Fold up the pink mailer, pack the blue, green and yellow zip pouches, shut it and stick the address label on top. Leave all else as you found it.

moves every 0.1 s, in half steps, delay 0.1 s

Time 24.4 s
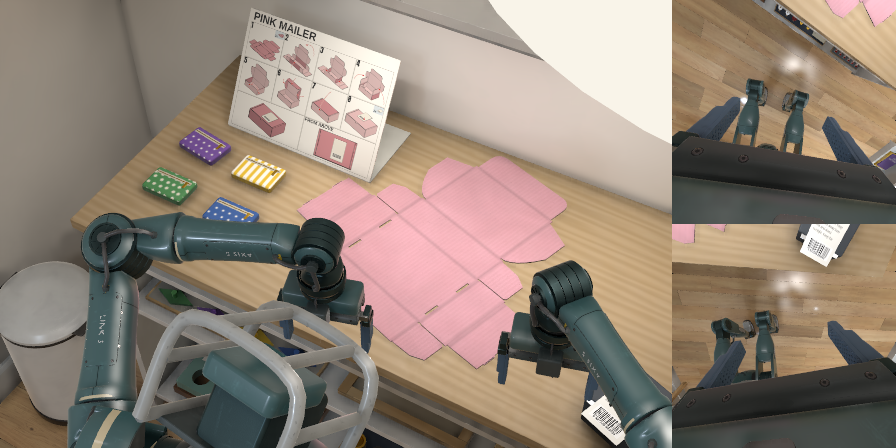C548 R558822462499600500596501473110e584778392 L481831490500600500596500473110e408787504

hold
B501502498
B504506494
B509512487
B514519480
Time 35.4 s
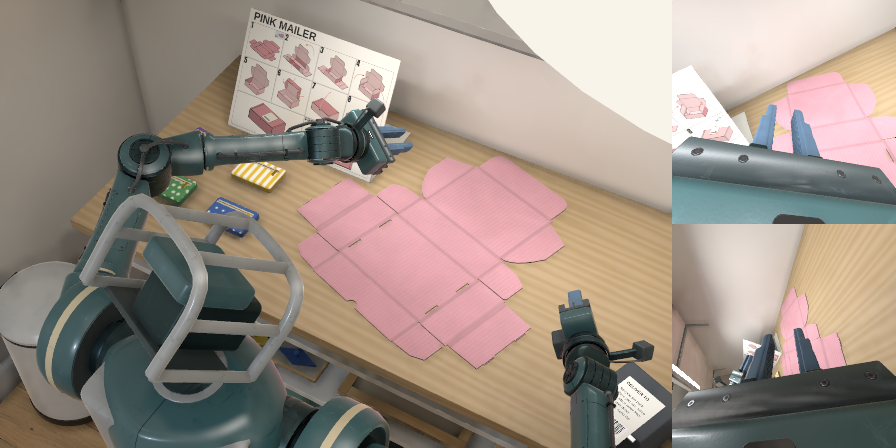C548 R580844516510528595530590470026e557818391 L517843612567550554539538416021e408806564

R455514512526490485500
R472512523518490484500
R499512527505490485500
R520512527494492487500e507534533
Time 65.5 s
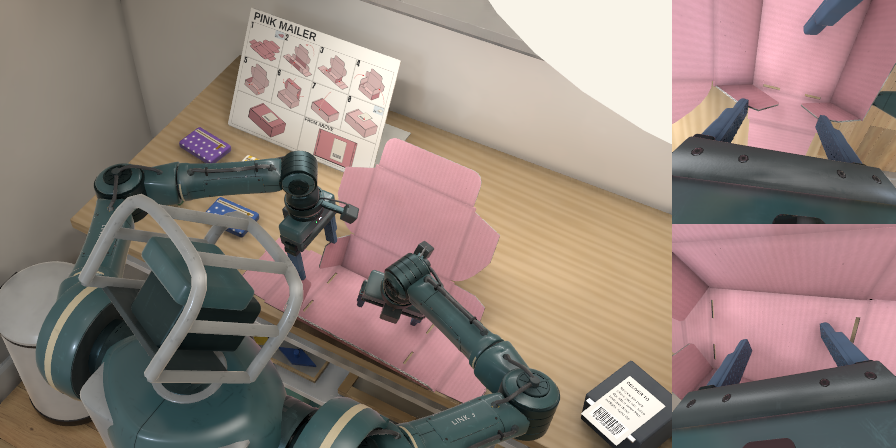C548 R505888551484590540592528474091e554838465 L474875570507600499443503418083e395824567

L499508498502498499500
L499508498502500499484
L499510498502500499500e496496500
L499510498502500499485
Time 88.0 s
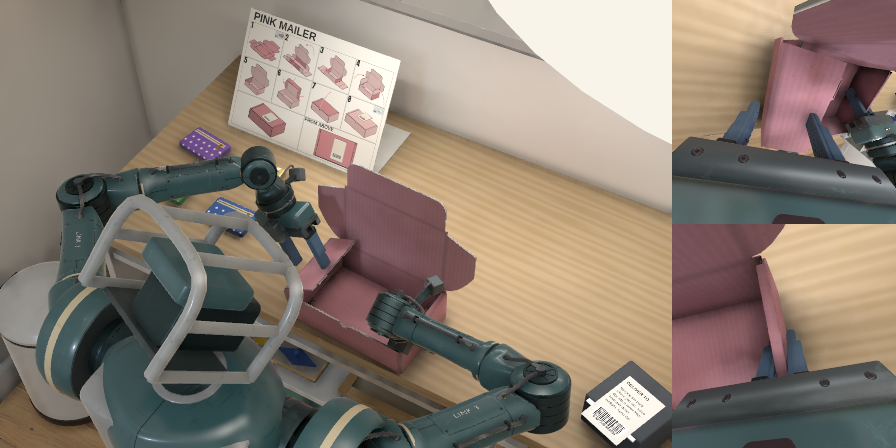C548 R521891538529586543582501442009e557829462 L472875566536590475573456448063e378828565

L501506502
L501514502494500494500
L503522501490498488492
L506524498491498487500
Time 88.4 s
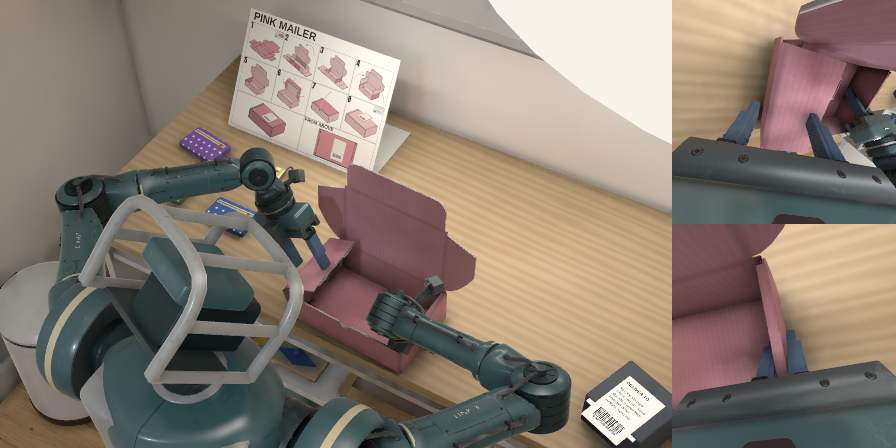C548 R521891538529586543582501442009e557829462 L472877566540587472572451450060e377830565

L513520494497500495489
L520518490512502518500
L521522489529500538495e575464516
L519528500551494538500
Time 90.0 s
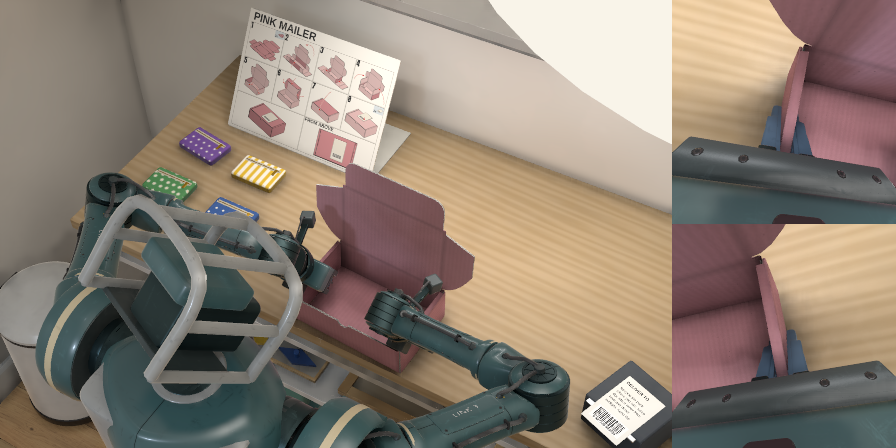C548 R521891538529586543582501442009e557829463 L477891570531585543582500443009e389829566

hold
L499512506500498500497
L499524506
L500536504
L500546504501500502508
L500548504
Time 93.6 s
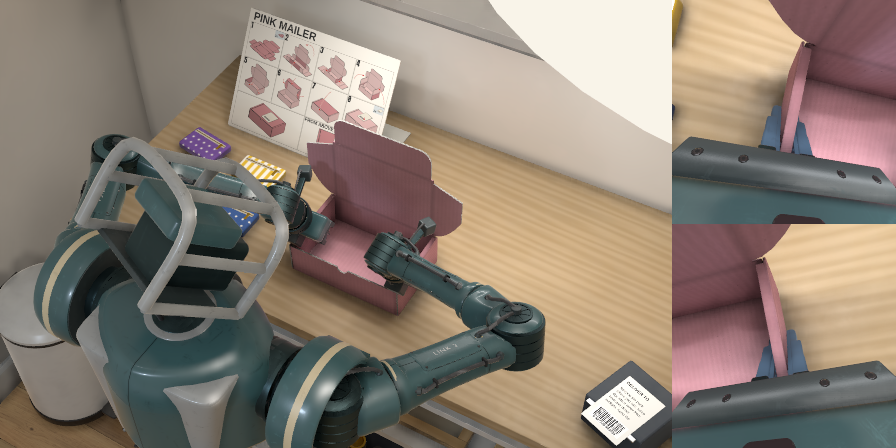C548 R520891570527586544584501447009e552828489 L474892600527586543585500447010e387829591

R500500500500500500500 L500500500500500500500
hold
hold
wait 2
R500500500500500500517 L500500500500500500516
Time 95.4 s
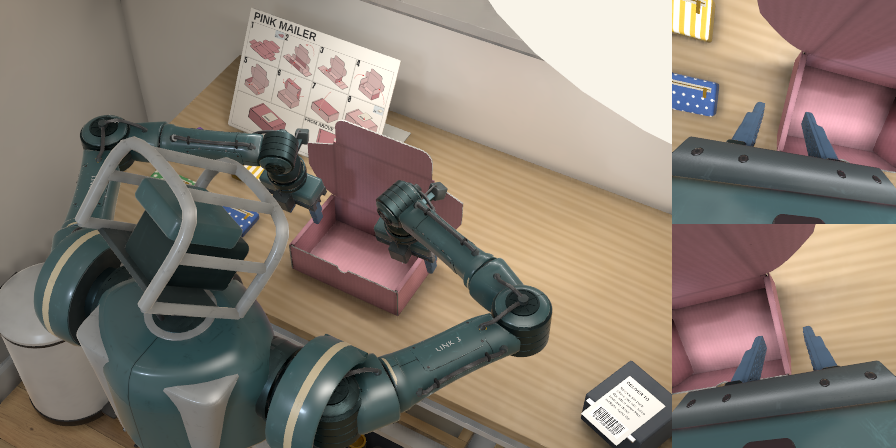C548 R521867561507598520585504448049e554817485 L464870597509598516585500447050e383817591

R575464428497496547500e540500381 L389494567475520516500e462494496
R583472429505498549492e533502374 L400506563483542514510
R584470431508498549500e519506390 L418512546491570508500
R567478442507498541500e509512418 L439516530496592505511
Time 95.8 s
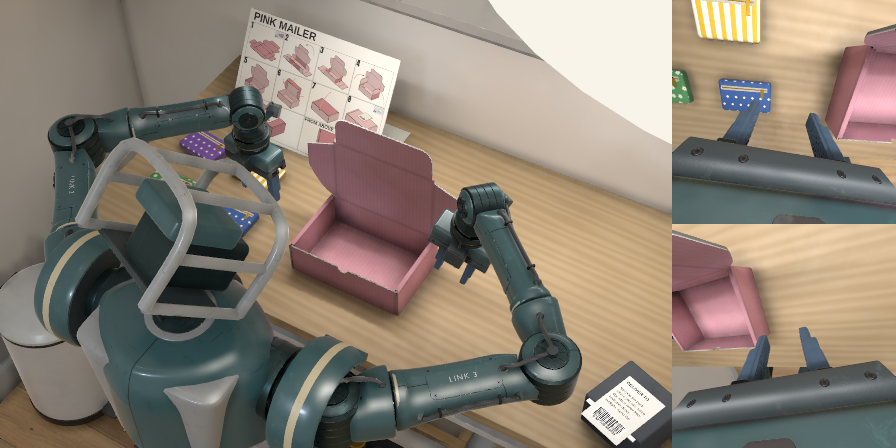C548 R539859545469593522579538451040e561818461 L442870610501600500560500420068e370816590

R535488470504498521500 L454516521499600503500
R509498492 L460514516501602502510
L464514514501602502500
L466514510500602500510
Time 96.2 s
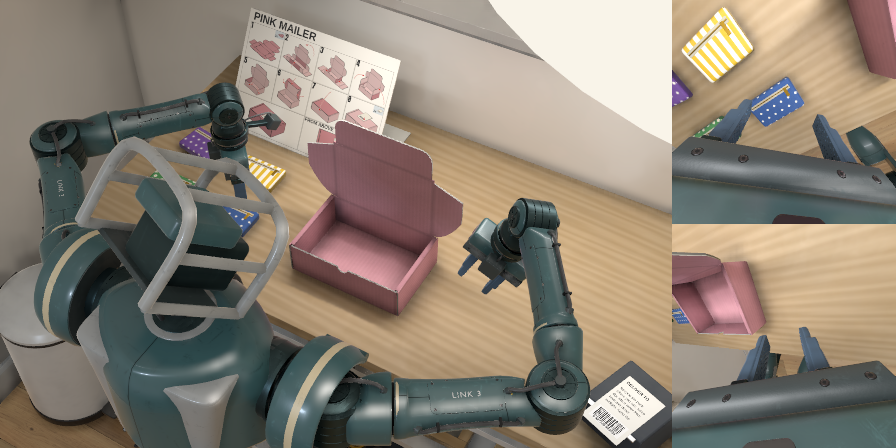C548 R542858543464591523577542452040e561819456 L434873613500600500491500400087e364818588

L467514512500600500500e473504491
L473512510500582500500e476498492
L486506504501546502500
hold
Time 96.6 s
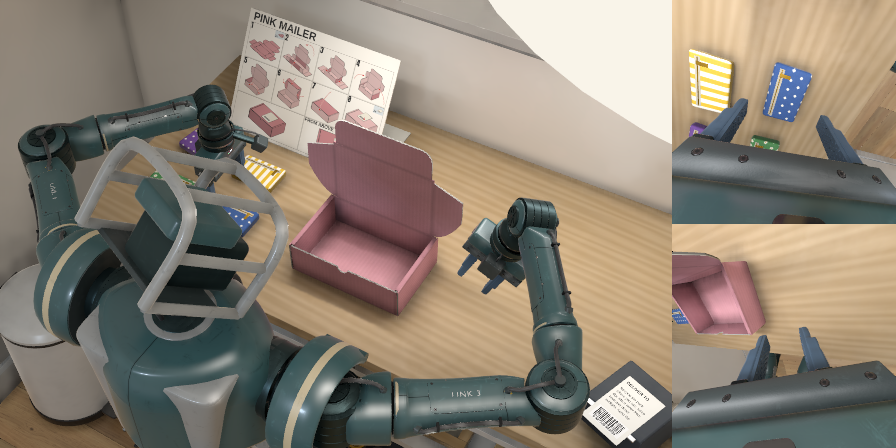C548 R542858543464591523577542452040e561819456 L429875615500600500448500415092e360819587

L500500500
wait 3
L499498498
hold
hold
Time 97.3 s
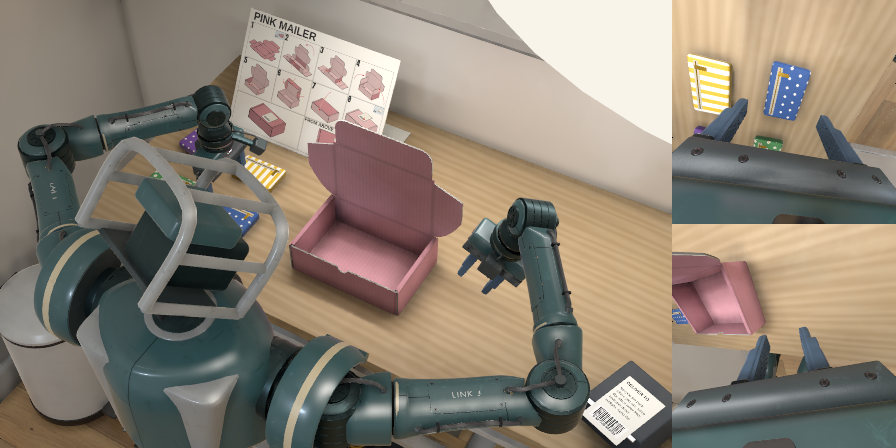C548 R542858543464591523577542452040e561819456 L429875615499600500448500415092e360818587

L500498500
hold
L500502500499500498496
L502528499
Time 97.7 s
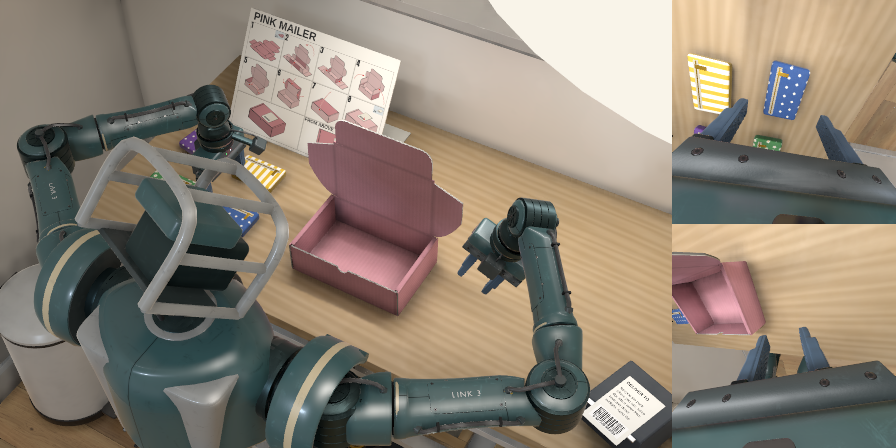C548 R542858543464591523577542452040e561819456 L429875615499600500448500415091e360819587

L502556496500500500500
L502574496
L501574497500500500494
L500560500
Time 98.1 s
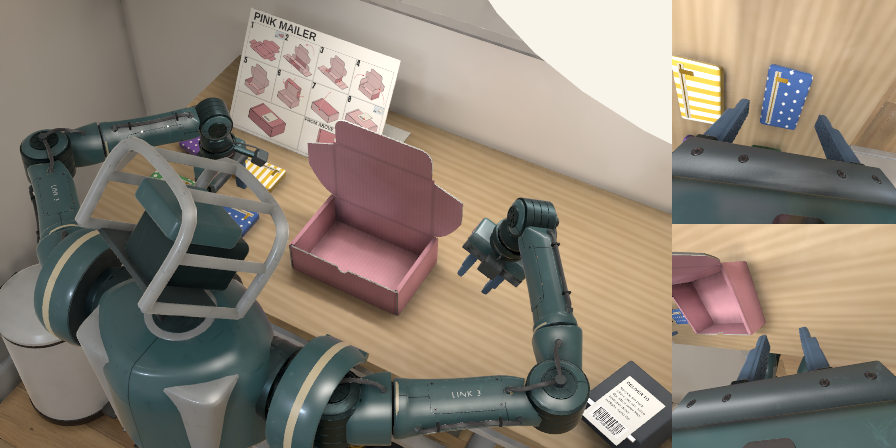C548 R542858543464591523577542452040e561819456 L430888614500600500448500415082e360824587

L500544500500500500462
L500524500
hold
hold
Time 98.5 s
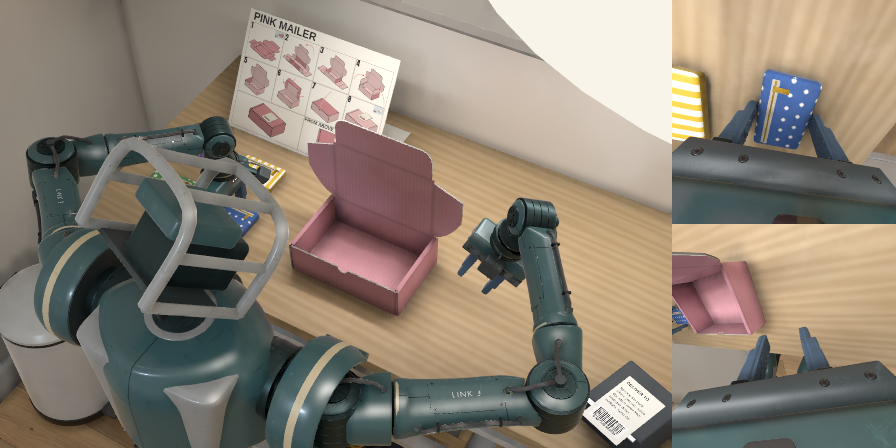C548 R542858543464591523577542452040e561819456 L430894614500600500448500415064e361826587

hold
hold
hold
hold
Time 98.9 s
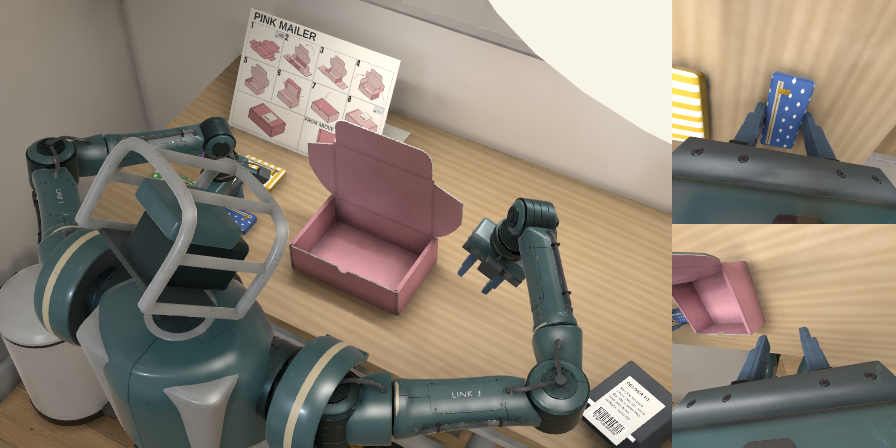C548 R542858543464591523577542452040e561819456 L430894614500600500448500415047e361826587

L502450499500494500500
L506402498500482500500e499460503
L518396495502452499500
R500500500 L526428493500424500500
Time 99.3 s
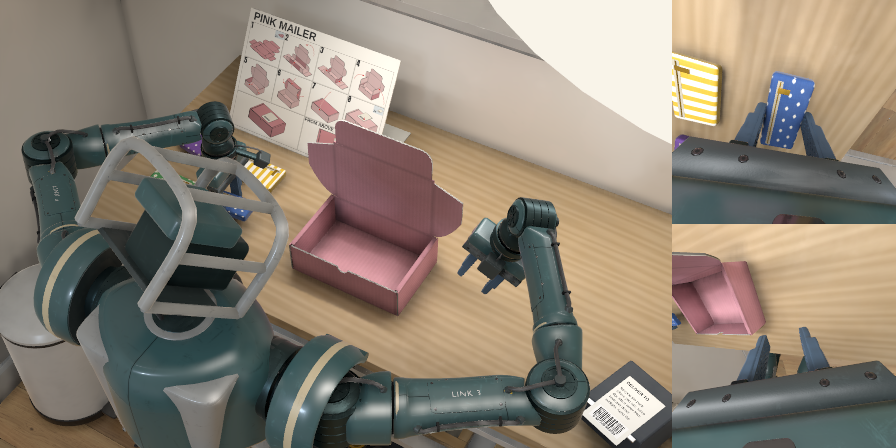C548 R542858543464591523577542452040e561819456 L431879614500600500462500408047e361820587

L531458492500410500500
L533470493500406500500
L534478490500404500500e528490510
L537482488500404500500e530484506
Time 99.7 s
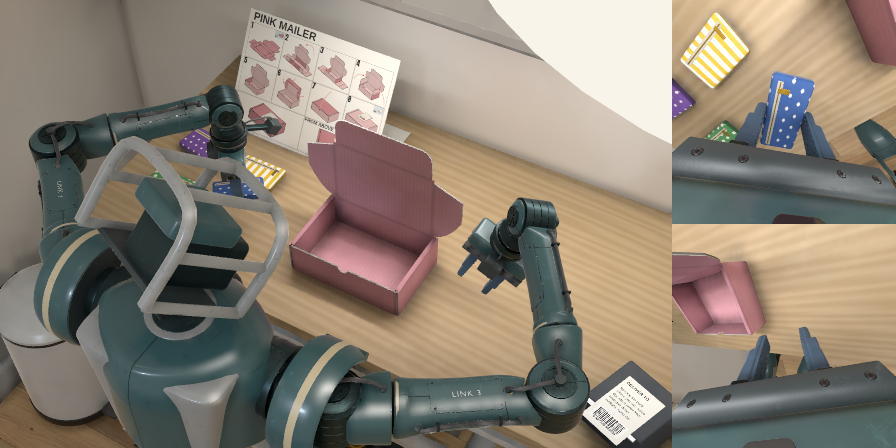C548 R542858543464591522577542452040e561819456 L438872612500600500526500404047e366818589

L545486485500406500500
L557486477499410498500
L579488463499426498500
L598492449500448500500
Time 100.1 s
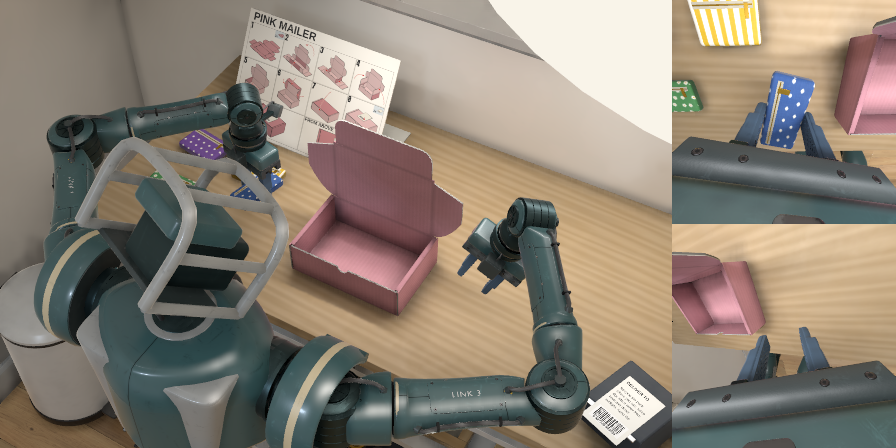C548 R542858543464591522577542452040e561819456 L450869607500600500577500437047e376817591

L608498439500472500500
L610500438e599494498
L611502435e606492491
L612502434e608494482
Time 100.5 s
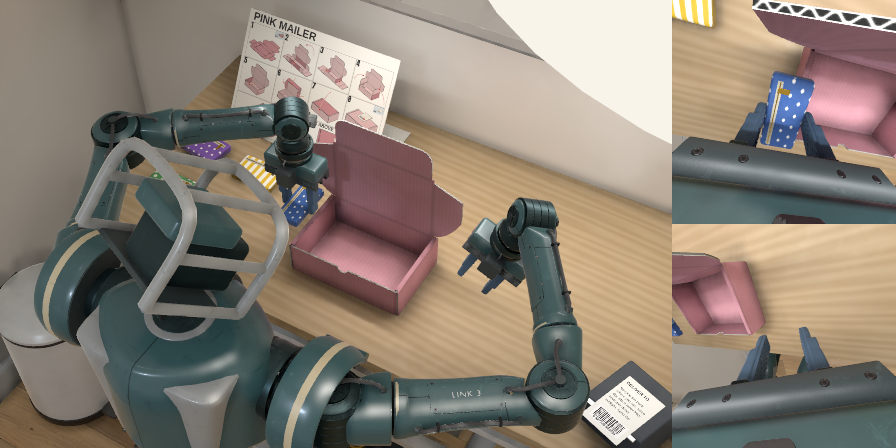C548 R542858543464591523577542452040e561819456 L475869592500600500585500447047e397816591

L612502434
L612504437
L608514439
L600534445
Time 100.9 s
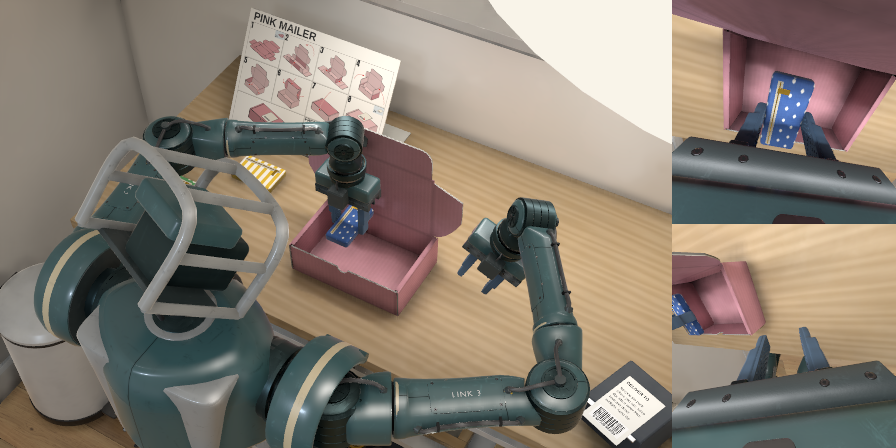C548 R542858543464591522577542452040e561819456 L495870581500600500585500447047e420817583

L569572467
L534604490e537548476
L509600503e512542490
L502572503
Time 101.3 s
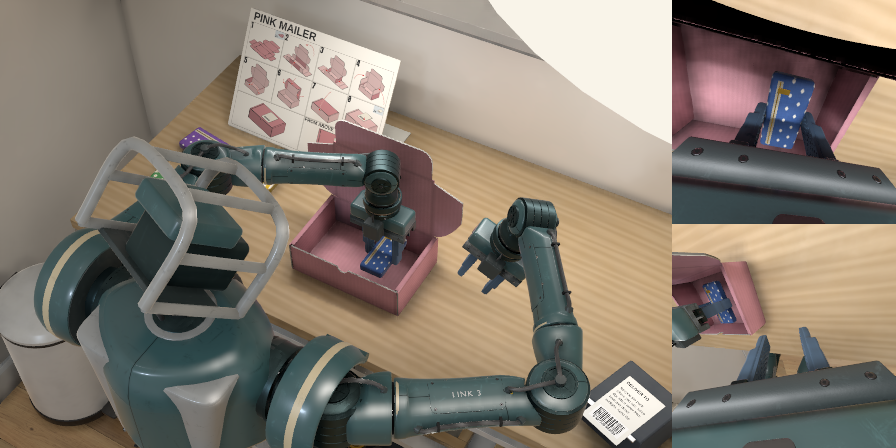C548 R542858543464591523577542452040e561819456 L505887576500600500585500447047e430825577

L499538503
hold
hold
hold
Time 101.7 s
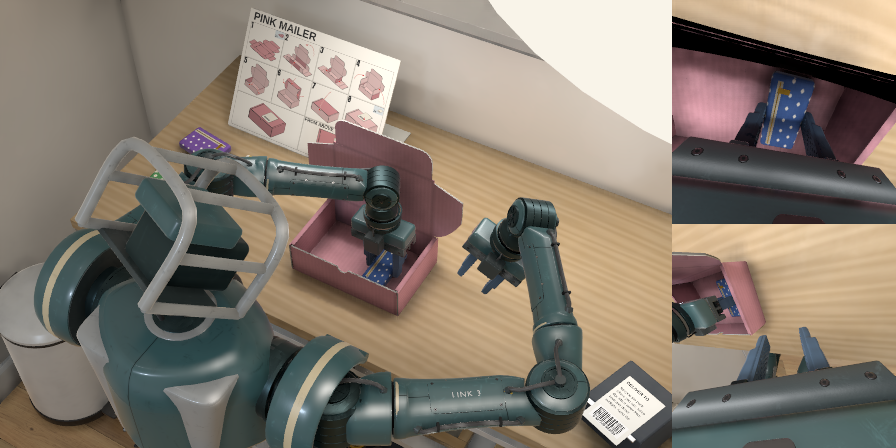C548 R542858543464591523577542452040e561819456 L505892577500600500584500446047e430827577

L500500500500500500525
hold
hold
hold
hold
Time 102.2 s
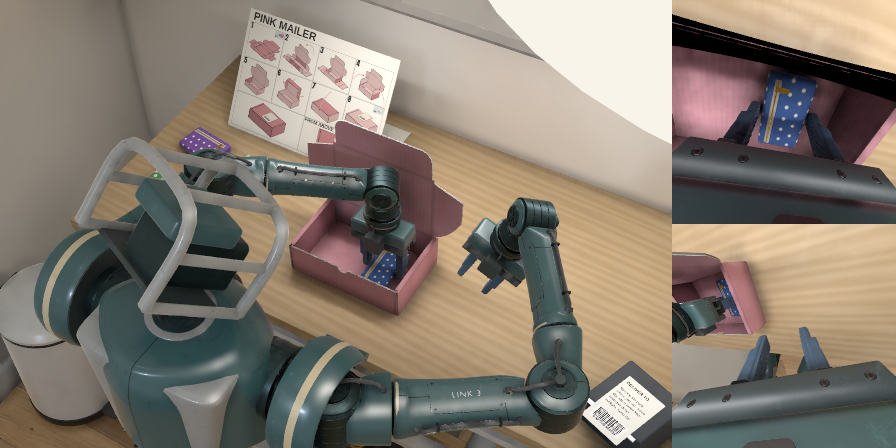C548 R542858543464591523577542452040e561819456 L505892577500600500584500446071e430827577

hold
L500490500
L500446500
L497398502
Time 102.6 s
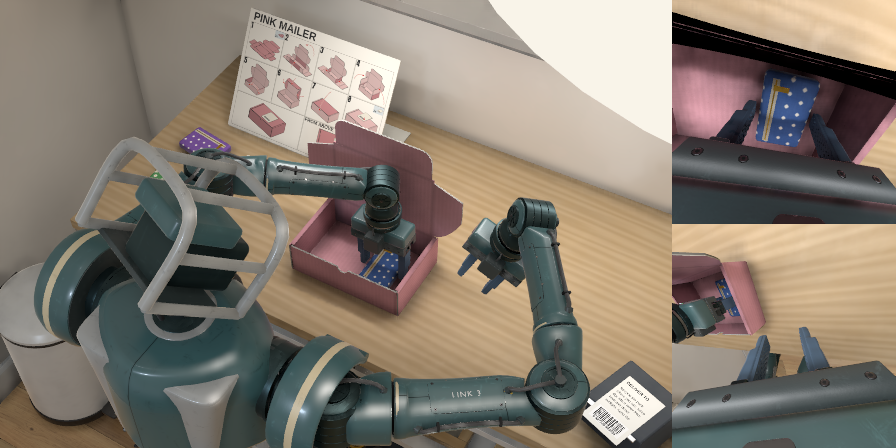C548 R542858543464591522577542452040e561819456 L505888577500600500584500446072e430825577

L480384510
L458402523
L425444542e426468541
L398478556e402486547
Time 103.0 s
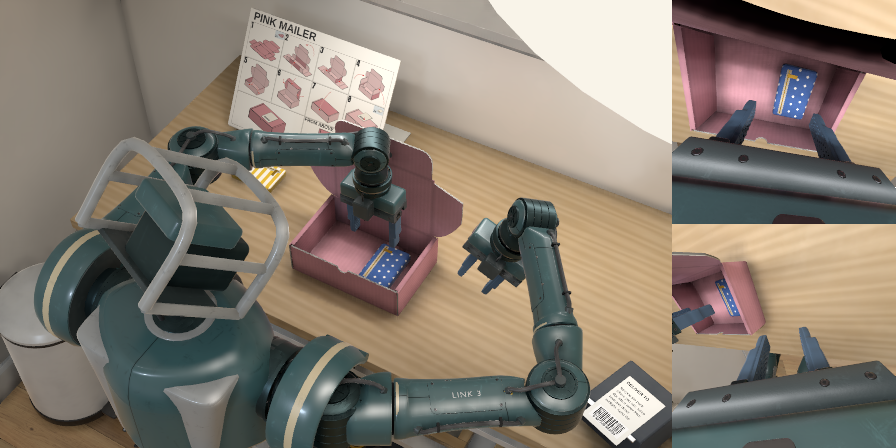C548 R542858543464591523577542452040e561819456 L497869581500600501584500446072e421816583

L384500563e388498544
L382502565e384504535
L382500565e389500524
L382500565e393500515
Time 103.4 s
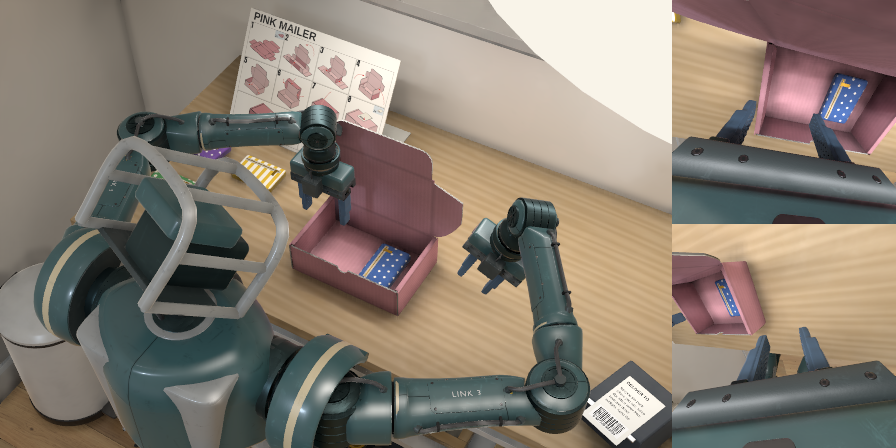C548 R542858543464591523577542452040e561819456 L472868595501600500584500446072e397816591

L384500563e395500506
L384500563498496501503e396498498
L383504566498480501500
L385508565500460500503
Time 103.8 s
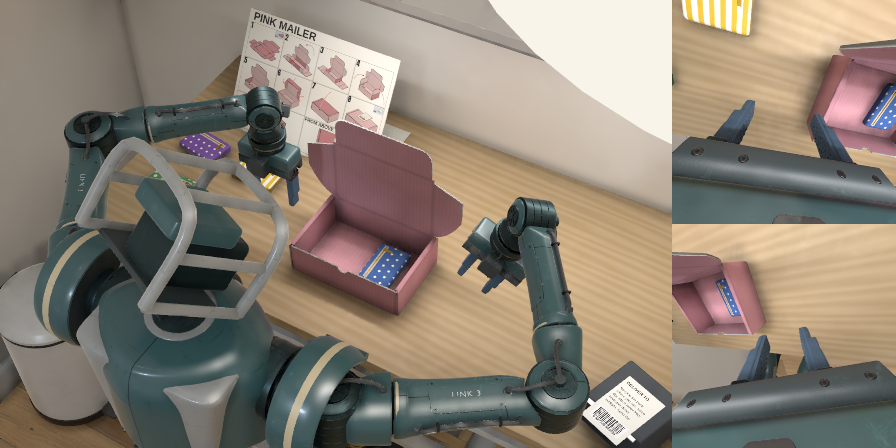C548 R542858543464591522577542452040e561820456 L448869608500600500587500451075e375816591

L388508563501434502500
L392512561501414502505
L394514561500404500500
L396514560500402500504e441498476
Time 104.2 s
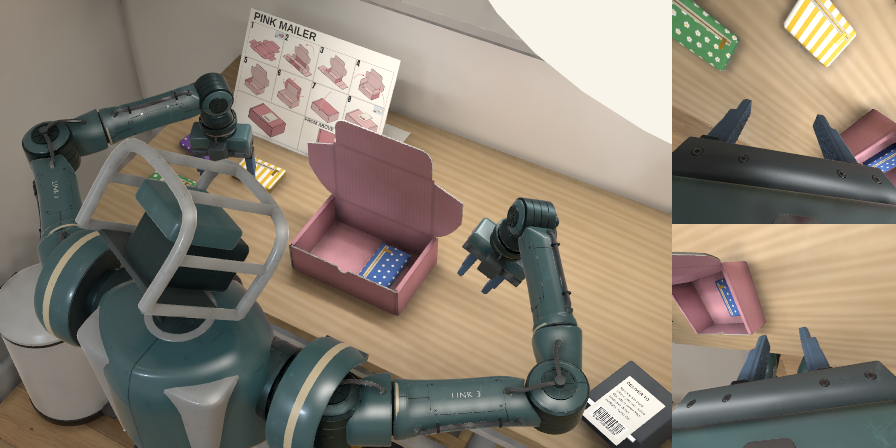C548 R542858543464591523577542452040e561820456 L426871621500600500600500505083e359818586

L395512559500402500500
L396512560500402500505
L396514560500404500500
L404514555500410500500
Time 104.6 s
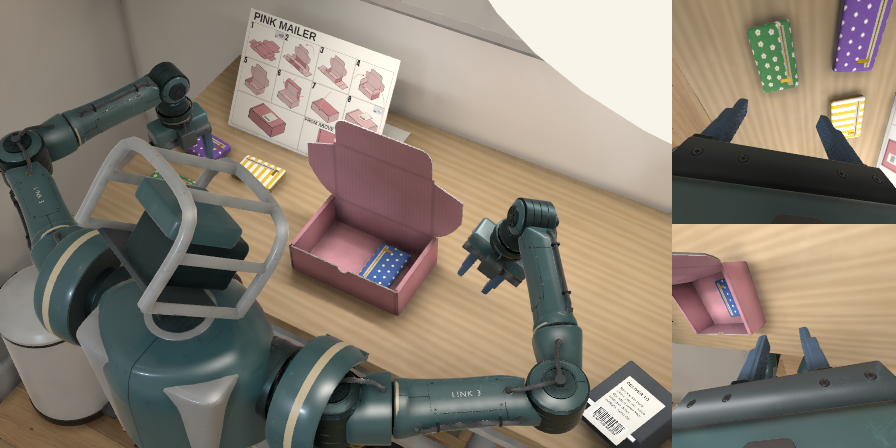C548 R542858543464591523577542452040e561819456 L401874635500600500567500574092e349818582

L438508533500442500500
L475502514
hold
hold
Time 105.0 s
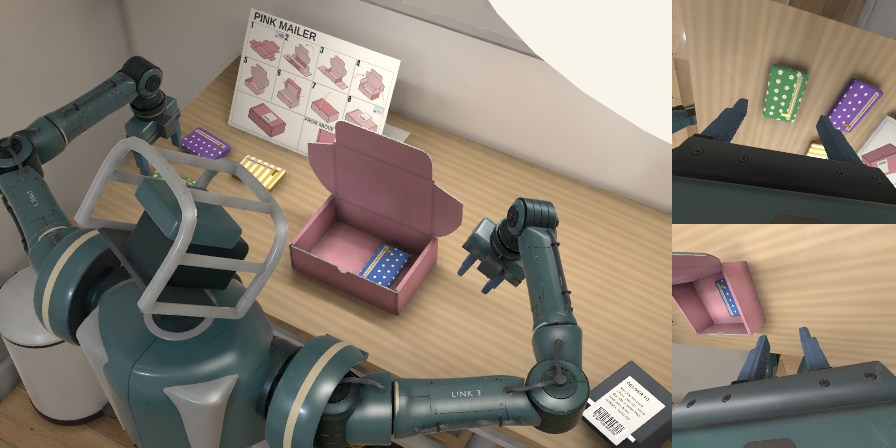C548 R542858543464591523577542452040e561819456 L396875638500600500553500585092e347819581

hold
hold
L501530497500500500495
L501560497500500500494
L499578498
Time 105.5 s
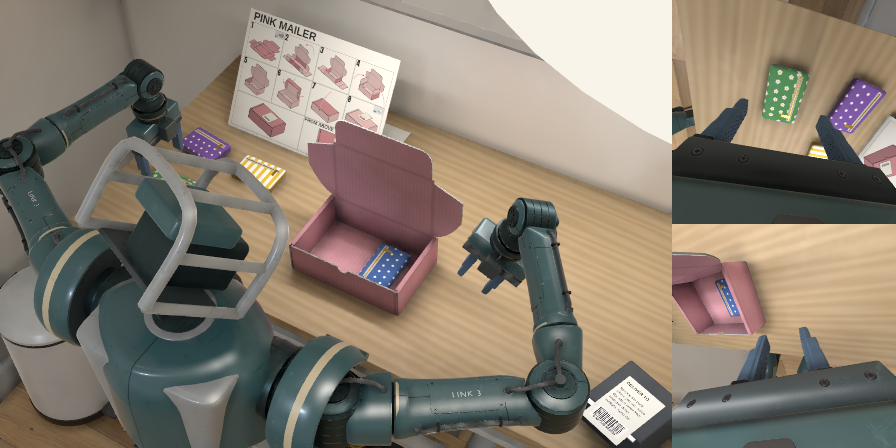C548 R542858543464591523577542452040e561819456 L396882637500600500553500585086e347821581

L500572500500500500496
L500558500e508510505
L500542500500500500462
L500520500
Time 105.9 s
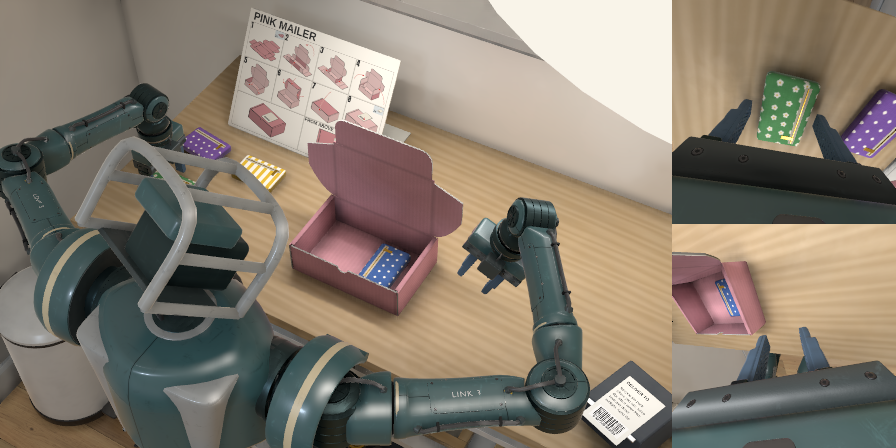C548 R542858543464591523577542452040e561819456 L396893637500600500553500585073e348823581

hold
L500500500
hold
hold
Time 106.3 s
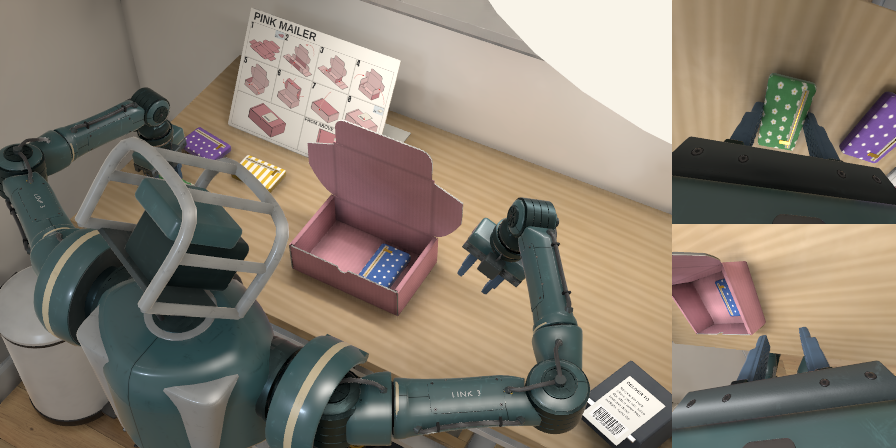C548 R542858543464591523577542452040e561819456 L396894637500600500553500585048e348824581

hold
hold
L503450498500502500500
L513402494500510500500
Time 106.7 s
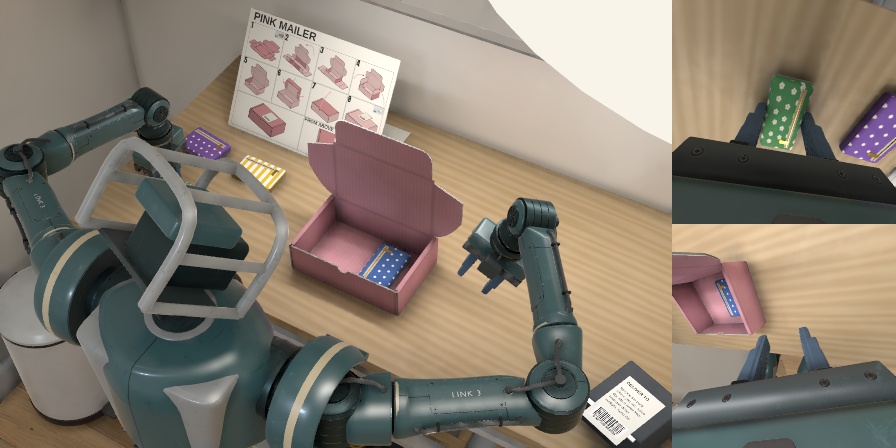C548 R542858543464591522577542452040e561819456 L396887637500600500554500584047e348823581

L542394477502538499500
L573426458500568500500
L593458449501586502500
L601474446500592500500e541488523
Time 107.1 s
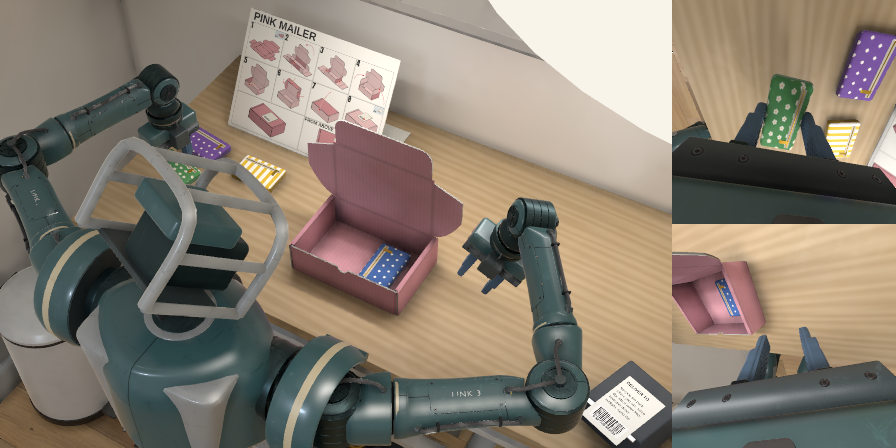C548 R542858543464591522577542452040e561819456 L409874630500600500583500556047e350819583

L603484442500594500500e550490522
L602486441500596500500e556490523
L604486440500596500500
L605484441498592501500
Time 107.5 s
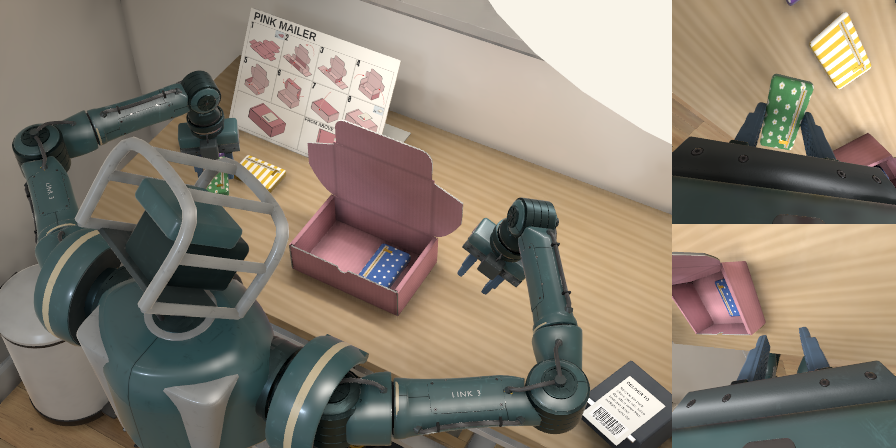C548 R542858543464591522577542452040e561819456 L430871618500600501600500491047e361817587

L608488439498578501500
L613492439500562500500
L613496436500538500500e591494512
L614498438499516498500e600490507
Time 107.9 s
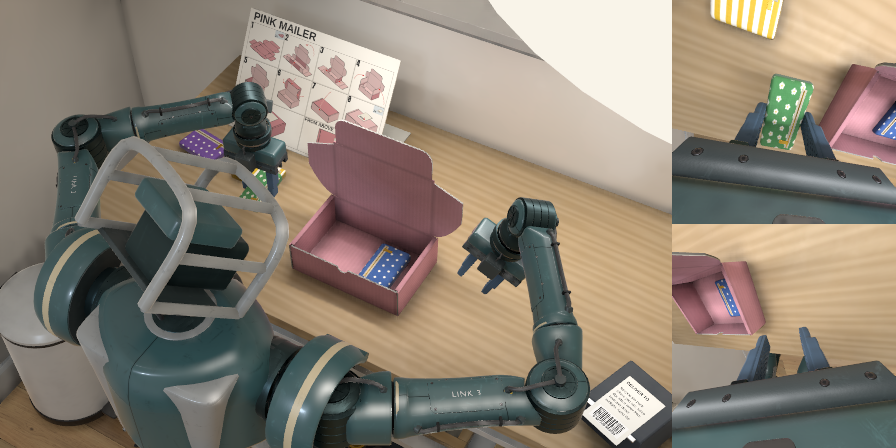C548 R542858543464591522577542452040e561819456 L456869604499600500585501447047e380817591

L614500438
L613504439
L611516440
L601536446
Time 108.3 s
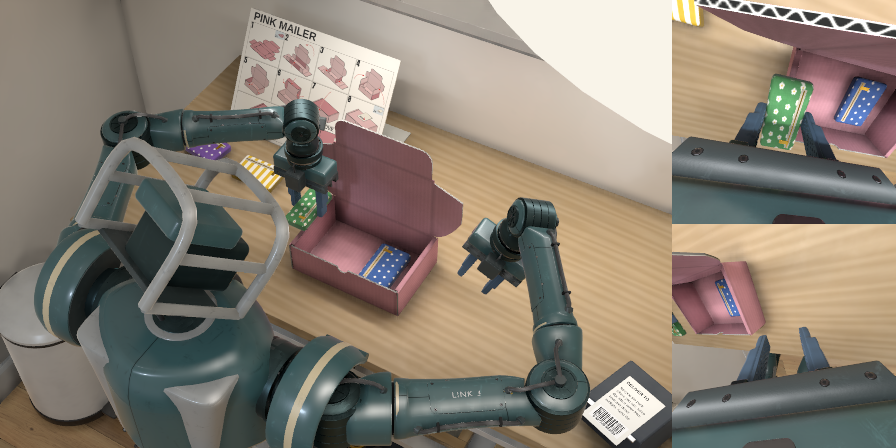C548 R542858543464591522577542452040e561819456 L476870592500600500585500447047e401817590

L569572467
L536602489e537542488
L511600502e515542493
L502572503
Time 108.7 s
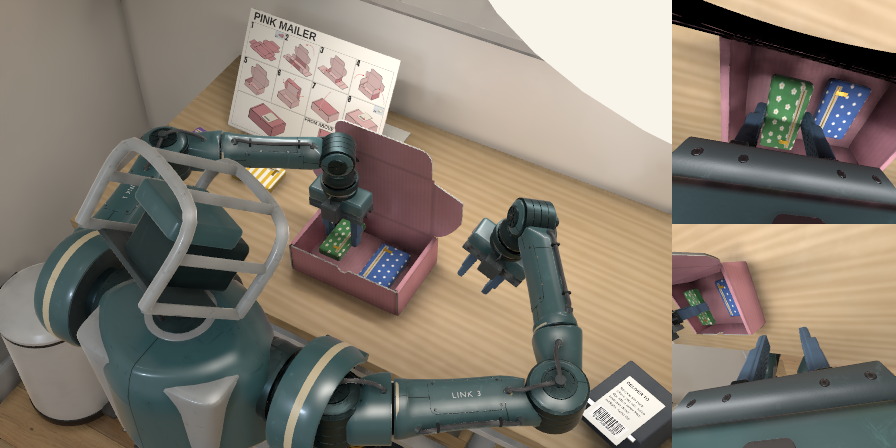C548 R542858543464591522577542452040e561819456 L486887588500600500585500447047e412825587

L498536501
L498514501
hold
hold
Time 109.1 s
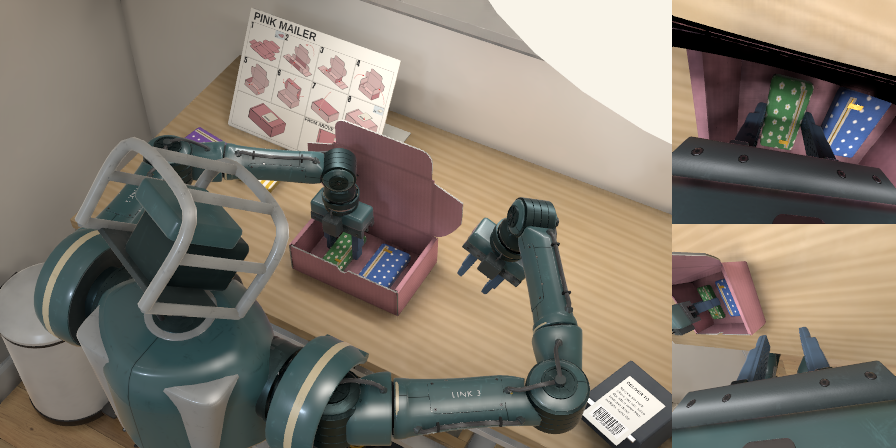C548 R542858543464591523577542452040e561819456 L486892588500600500585500447047e412827587

L499500498501500502524
hold
hold
hold
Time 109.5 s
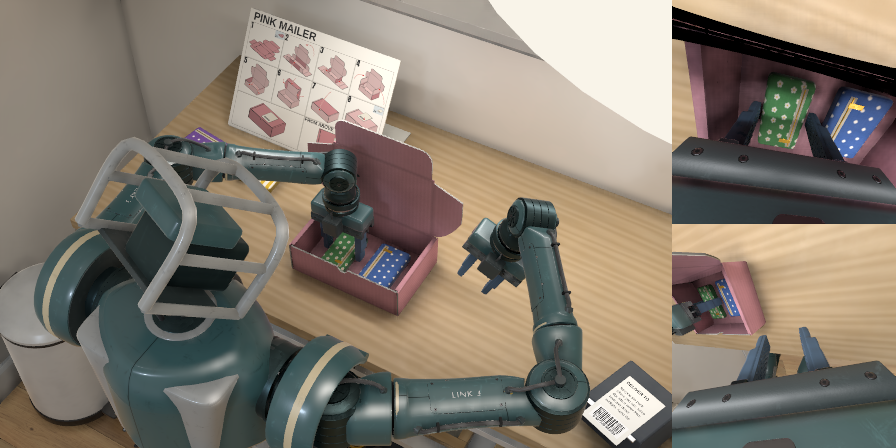C548 R542858543464591523577542452040e561819456 L486892588500600500585501447069e412827586

hold
hold
L501490502
L501446502
L497398502
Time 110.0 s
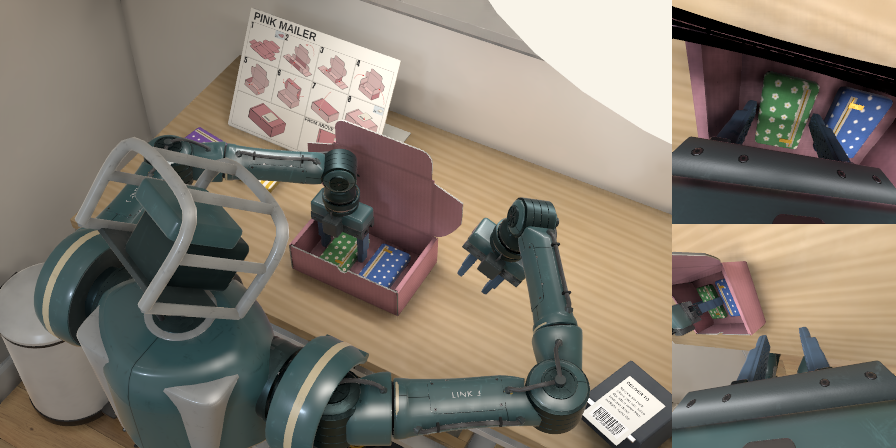C548 R542858543464591522577542452040e561819456 L486891588499600500585501447071e412825587

L479382509
Re502500499 L455402522e455448515
L422444541e424466518
L396478556
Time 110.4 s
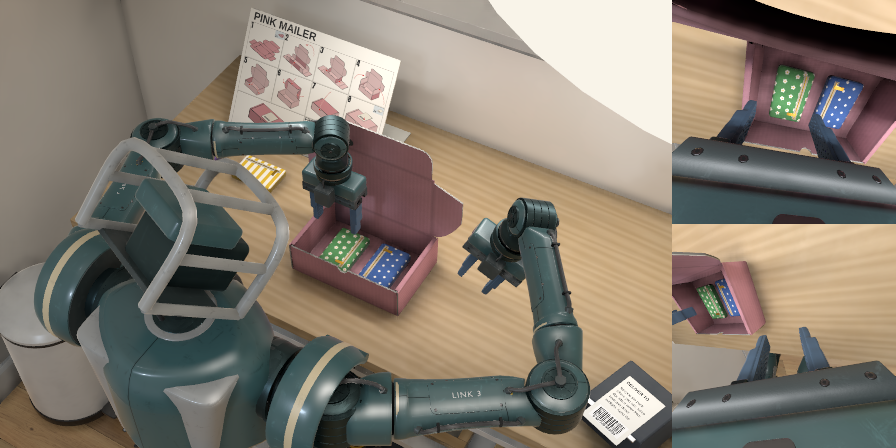C548 R542858543464591523577542452040e561819456 L480869592500600501585500447071e402815590

L380500561
L381502563499504498503
L388504570500516500500
L401506579500534500505e422498493
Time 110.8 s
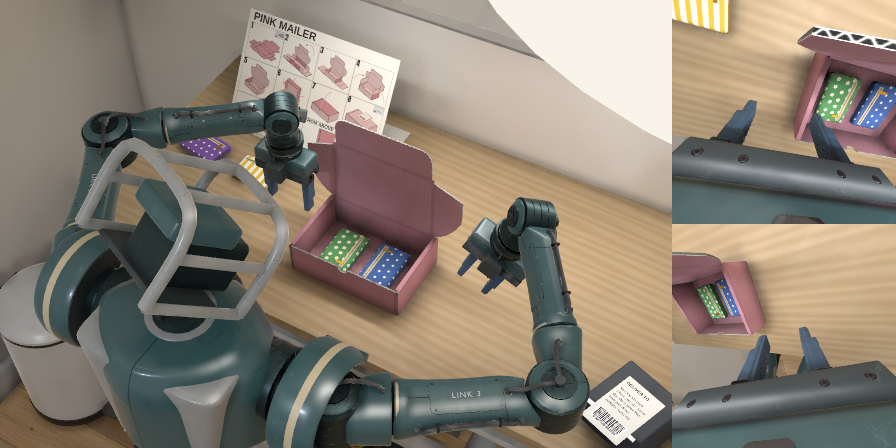C548 R542858543464591523577542452040e561820456 L456868604501600500584499445074e380817591

L432508582501562502500
L462510582501584502505
L485514579501596502500
L492514576500600500506
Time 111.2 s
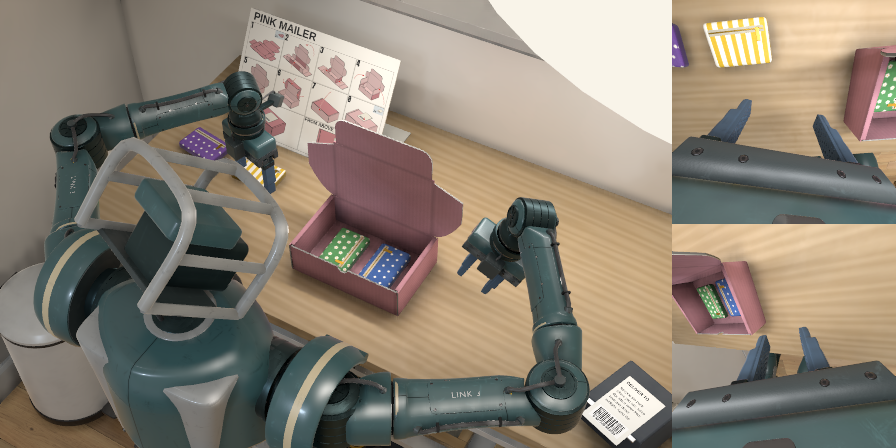C548 R542858543464591523577542452040e561819456 L444870621500600500550500413084e375818591

L494514575500600500500e534504504
L494514575501600502506e541500504
L494514575503600501500e548500504
L495512570502594499500
